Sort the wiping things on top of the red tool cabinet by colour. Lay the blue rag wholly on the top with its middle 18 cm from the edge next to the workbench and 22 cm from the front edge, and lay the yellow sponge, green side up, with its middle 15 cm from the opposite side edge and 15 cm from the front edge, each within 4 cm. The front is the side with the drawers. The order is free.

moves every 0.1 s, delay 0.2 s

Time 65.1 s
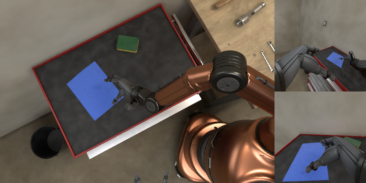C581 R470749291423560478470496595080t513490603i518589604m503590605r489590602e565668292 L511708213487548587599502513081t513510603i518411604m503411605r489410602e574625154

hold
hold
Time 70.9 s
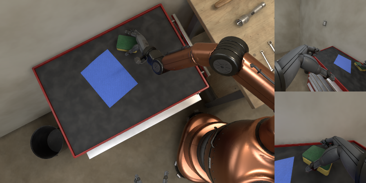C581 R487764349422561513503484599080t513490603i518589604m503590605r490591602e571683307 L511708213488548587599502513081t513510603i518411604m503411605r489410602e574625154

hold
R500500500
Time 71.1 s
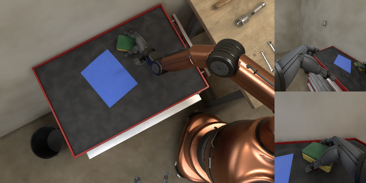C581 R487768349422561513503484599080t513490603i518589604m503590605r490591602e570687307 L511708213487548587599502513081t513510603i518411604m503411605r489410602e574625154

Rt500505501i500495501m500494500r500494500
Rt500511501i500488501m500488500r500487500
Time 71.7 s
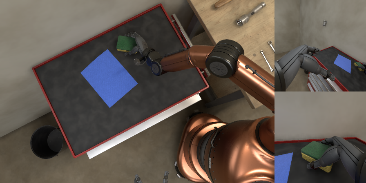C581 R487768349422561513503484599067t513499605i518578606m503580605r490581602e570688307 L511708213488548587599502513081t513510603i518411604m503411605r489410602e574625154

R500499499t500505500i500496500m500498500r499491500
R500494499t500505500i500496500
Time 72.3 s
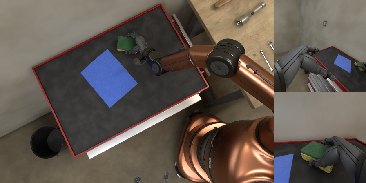C581 R487766349422561513503484599056t513505604i518574605m503574605r489570602e570686307 L511708213488548587599502513081t513510603i518411604m503411605r489410602e574625154

R497486494t500505500r500498500
R498492496r500497500
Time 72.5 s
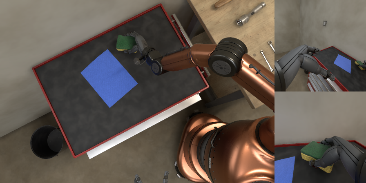C581 R487762348422561513503484599055t513505604i518573605m503573605r489569602e570682307 L511708213488548587599502513081t513510603i518411604m503411605r489410602e574625154

Rt500505500i500496500m500498499
hold
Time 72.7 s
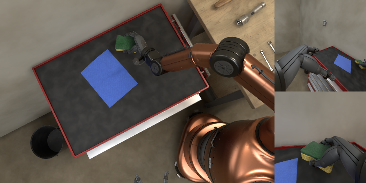C581 R486759347422561513503484599054t513506604i518573605m503573605r489569602e570679306 L511708213487548587599502513081t513510603i518411604m503411605r489410602e574625154

Rm500498500
R499499499t500506500
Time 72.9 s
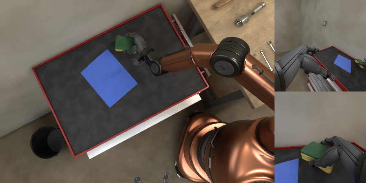C581 R486758346422561513503484599053t513506604i518572605m503572605r489568602e570679306 L511708213488548587599502513081t513510603i518411604m503411605r489410602e574625154

R495497491500498500500e500501501
R490494481500496500500m500498500e499496497
R485492472500494500500i500496500r500498500
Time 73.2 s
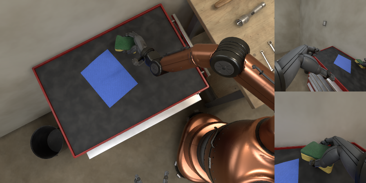C581 R485758346422561513503484599053t513506604i518572605m503572605r489568602e570679305 L511708213488548587599502513081t513510603i518411604m503411605r489410602e574625154

R480491464500492501500
R478493459500491500500
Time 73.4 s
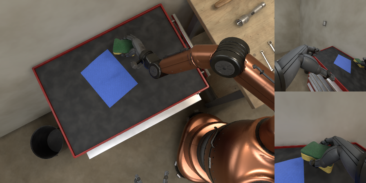C581 R483756341422561510500484599052t512507604i518572605m503571605r489568602e570678305 L511708213488548587599502513081t513510603i518411604m503411605r489410602e574625154

R477494457500491500500
R476496456500491500500
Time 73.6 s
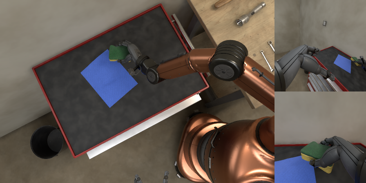C581 R478755332421561505493484598052t512507604i518571605m503571605r489567602e569677302 L511708213488548587599502513081t513510603i518411604m503411605r489410602e574625154

R476497456500490501500
R476498457500490501500
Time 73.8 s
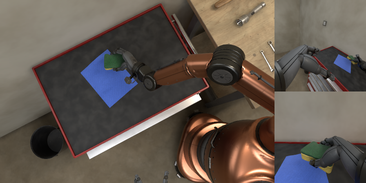C581 R473754322421561499487484598052t512507604i518571605m503571605r489567602e566676299 L511708213488548587599502513081t513510603i518411604m503411605r489410602e574625154

R476501457500491500500
R476502456500491500500
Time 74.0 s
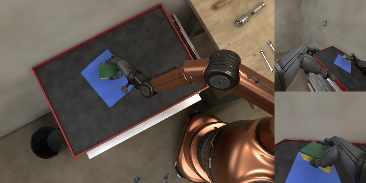C581 R467753312421560493479483596052t512507604i518571605m503571605r489567602e564677295 L511708213488548587599502513081t513510603i518411604m503411605r489410602e574625154

R476505456500490500500
R476508457500490500500
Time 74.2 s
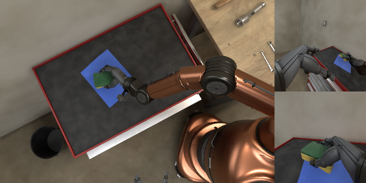C581 R462754303421561488473483595052t512507604i518571605m503571605r489567602e561679291 L511708213487548587599502513081t513510603i518411604m503411605r489410602e574625154

R477510459500491501500
R480514462500492501500
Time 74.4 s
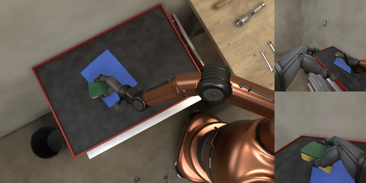C581 R457755293423561482466483592052t512507604i518571605m503571605r489567602e559682287 L511708213487548587599502513081t513510603i518411604m503411605r489410602e574625154

R483517468500492500500
R487518475500494500500
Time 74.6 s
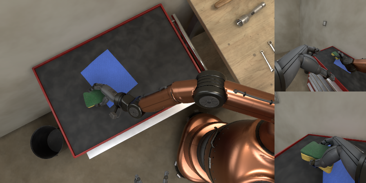C581 R452757284424560477460483590052t512507604i518571605m503571605r489567602e557686282 L511708213487548587599502513081t513510603i518411604m503411605r489410602e574625154

R491518483
R494516489500499500500
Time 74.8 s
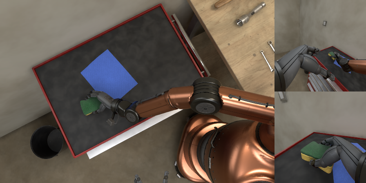C581 R448761277425561473455483588052t512507604i518571605m503571605r489567602e555692278 L511708213487548587599502513081t513510603i518411604m503411605r489410602e574625154

R497513494
R499508498t500501501i500501501m500502500r500503501
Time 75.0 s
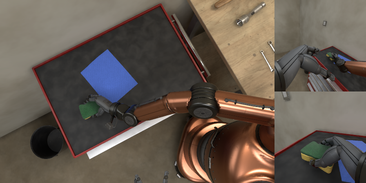C581 R446765274425560472454483587052t512507604i518571605m503571605r489567602e554697275 L511708213487548587599502513081t513510603i518411604m503411605r489410602e574625154

Rt500493501i500508501m500509500r500508500
R501503500t500488500i500509500m500513500r500513501
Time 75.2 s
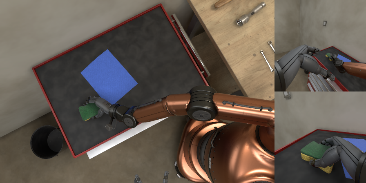C581 R446768273425560472453483587052t512507604i518571605m503571605r490567602e554701273 L511708213487548587599502513081t513510603i518411604m503411605r489410602e574625154

Rt500489500i500511499m500511500r500512500
Rr499512499
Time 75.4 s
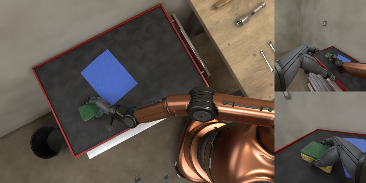C581 R446768273425560472453483587062t512502605i518577606m503576606r490571603e554702272 L511708213487548587599502513081t513510603i518411604m503411605r489410602e574625154

Ri500504500r499512498
Rr499511498
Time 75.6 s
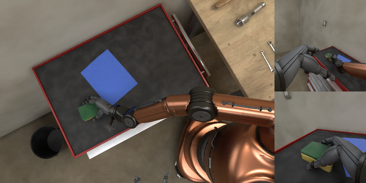C581 R446768273426561472453483587076t512494605i518583606m503584606r491579603e554702272 L511708213487548587599502513081t513510603i518411604m503411605r489410602e574625154

R500495501t500495499i500503499m500505500r500508499
R501487501t499495498r500503501
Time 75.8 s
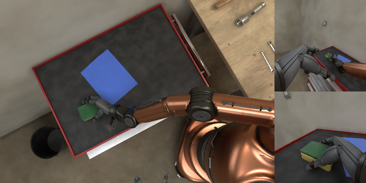C581 R446769273426561472453483587079t513493604i518586605m503585606r490587602e554702272 L511708213488548587599502513081t513510603i518411604m503411605r489410602e574625154

R505476503499501500500t500496499r500499501
R511468507499504500500t500499500i500503499
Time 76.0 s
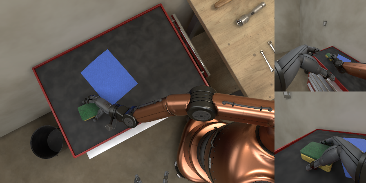C581 R446767273426561472453483587080t513491604i518586605m503587606r489592601e554701273 L511708213488548587599502513081t513510603i518411604m503411605r489410602e574625154

R520465514498508500500 L501499500
R530470520497511499500t500501500
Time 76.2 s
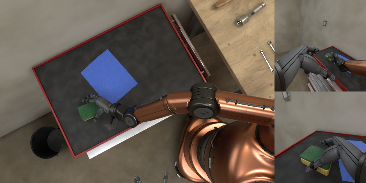C581 R447761274425560472455484588080t513489603i518586605m503589606r490591602e554696274 L511708213488548587599502513081t513510603i518411604m503411605r489410602e574625154

R537478525496512499500
R540487528496513499500
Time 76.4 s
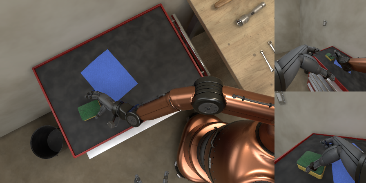C581 R452754278423560477461485591080t513489603i518588605m503589606r490590602e555686277 L511708213488548587599502513081t513510603i518411604m503411605r489410602e574625154

R541495529496513499500
R539501528497512499500
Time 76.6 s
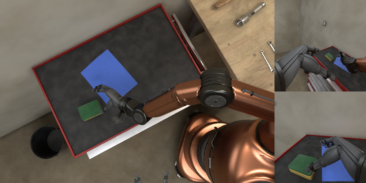C581 R461750283422560482469488595080t513490603i518589604m503590606r490590602e558677282 L511708213488548587599502513081t513510603i518411604m503411605r489410602e574625154

R535504525497511499500
R529505520497509499500
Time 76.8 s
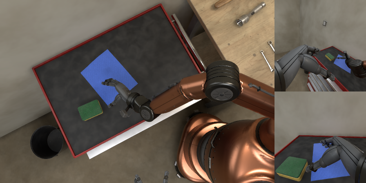C581 R470749290421560488479491597080t513490603i518589604m503590606r490590602e561672286 L511708213488548587599502513081t513510603i518411604m503411605r489410602e574625154

R522505515498507499500
R516504512499505499500
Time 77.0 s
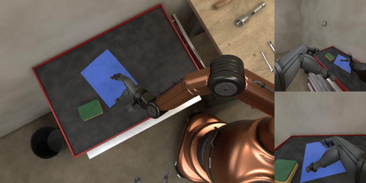C581 R477751295420560493486494599080t513490603i518589604m503590606r490590602e563669289 L511708213488548587599502513081t513510603i518411604m503411605r489410602e574625154

R510504507499503499500
R505502503
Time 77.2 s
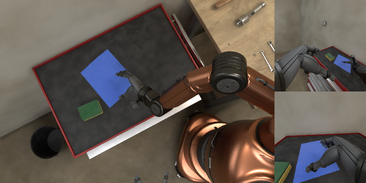C581 R481752298421561496491495599080t513490603i518589604m503590606r489590602e565668291 L511708213488548587599502513081t513510603i518411604m503411605r489410602e574625154

R501500500500501500500
R500499500
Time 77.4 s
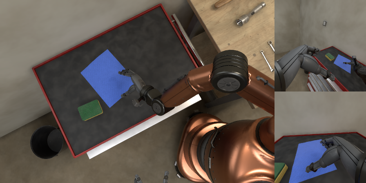C581 R483752300421561497492496600080t513490603i518589604m503590606r490590602e565668292 L511708213488548587599502513081t513510603i518411604m503411605r489410602e574625154

hold
hold
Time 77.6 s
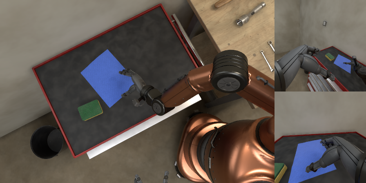C581 R483752300421561497493496600080t513490603i518589604m503590606r490590602e565668292 L511708213488548587599502513081t513510603i518411604m503411605r489410602e574625154

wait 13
R490504500
R481510499
R477519499
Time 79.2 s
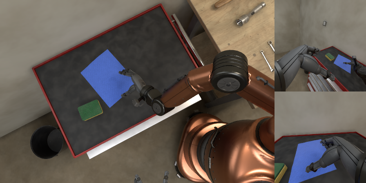C581 R483752300421561497493496600080t513490603i518589604m503590606r490590602e565668292 L511708213488548587599502513081t513510603i518411604m503411605r489410602e574625154

R478525499
R485526500500500501500
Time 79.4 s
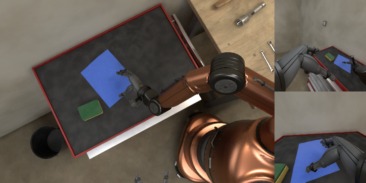C581 R479754300421561497493496600080t513490603i518589604m503590606r490590602e563671290 L511708213487548587599502513081t513510603i518411604m503411605r489410602e574625154

R492524500
R498519500
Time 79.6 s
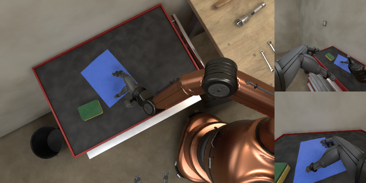C581 R474760299421561497493496600080t513490603i518589604m503590606r490590602e561678289 L511708213487548587599502513081t513510603i518411604m503411605r489410602e574625154

R500513500
R500506500
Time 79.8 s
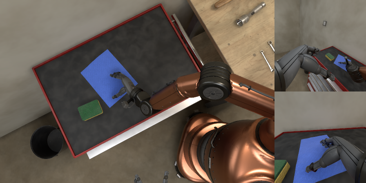C581 R472765300420560497493496600080t513490603i518589604m503590606r490590602e559683288 L511708213488548587599502513081t513510603i518411604m503411605r489410602e574625154

hold
hold
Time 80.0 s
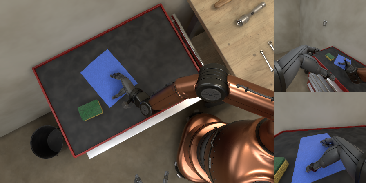C581 R472768299420560497493495600080t513490603i518589604m503590606r492590602e558686287 L511708213487548587599502513081t513510603i518411604m503411605r489410602e574625154

R506503503r497499501
R514503505499500499500
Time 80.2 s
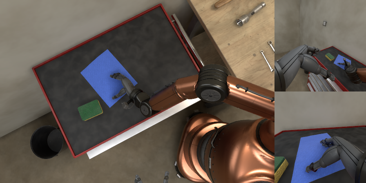C581 R472768299420560498493495600080t513490603i518589604m503590606r492591601e558686287 L511708213487548587599502513081t513510603i518411604m503411605r489410602e574625154

R524503509
R533502512498500498500r496499501
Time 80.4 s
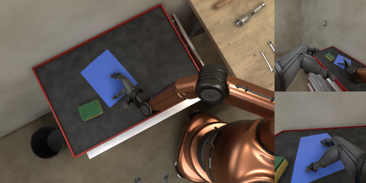C581 R472768300420560498493494600080t513490603i518589604m504590606r493591602e559686287 L511708213487548587599502513081t513510603i518411604m503411605r489410602e574625154

R541502515
R546503516499500498500r495498501
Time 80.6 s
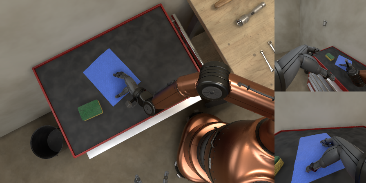C581 R477768301420560498493494600080t513490603i518589604m504590606r493591602e560684289 L511708213488548587599502513081t513510603i518411604m503411605r489410602e574625154

R549503518
R549503518499500498500r494498501e520488526
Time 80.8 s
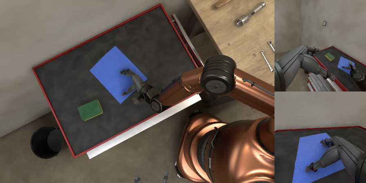C581 R485768304421561498493495600080t513490603i518589604m504590606r493591602e562680294 L511708213488548587599502513081t513510603i518411604m503411605r489410602e574625154

R546503516498501498500e519490523
R543503515498501498500
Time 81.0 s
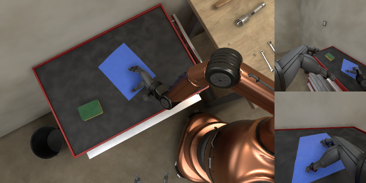C581 R495768308422562498493494600080t513490603i518589604m504590606r493590602e566677298 L511708213488548587599502513081t513510603i518411604m503411605r489410602e574625154

R537503513r493498500
R530503510
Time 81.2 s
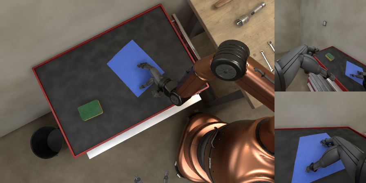C581 R504768312422563498493494600080t513490603i518589604m504590606r493591602e570674303 L511708213488548587599502513081t513510603i518411604m503411605r489410602e575625153

R523503508498500498500r492498500
R518503506
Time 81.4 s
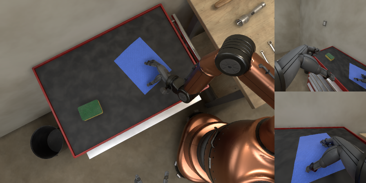C581 R512768314423563498493494600080t513490603i518589604m504590606r492590602e573673306 L511708213488548587599502513081t513510603i518411604m503411605r489410602e575625153

R511503504498501499500r492498501
Rr491498501
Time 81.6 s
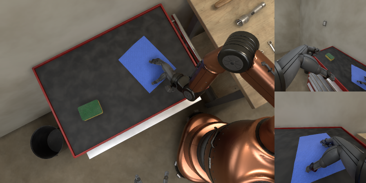C581 R517768316423564498492494600080t513490603i518589604m503590606r492590602e575672308 L511708213488548587599502513081t513510603i518411604m503411605r489410602e575625153

R503504500
R503504500r491499501
